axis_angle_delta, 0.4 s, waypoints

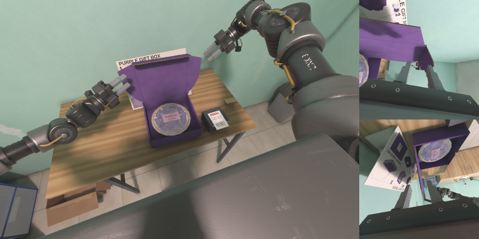R 685 -370 322, 4 76 -65, -100 3 -3, 40. L 621 49 327, 55 -83 8, -14 0 99, 40. Base. Camera 117 -22 715, 53 -18 -83, -33 -95 0

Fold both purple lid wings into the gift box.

right position: 0.1 -0.1 -0.1
left position: 3.0 3.5 0.1; rotation: 0.06 1.00 0.04 25.6
base: 0.0 0.0 0.0
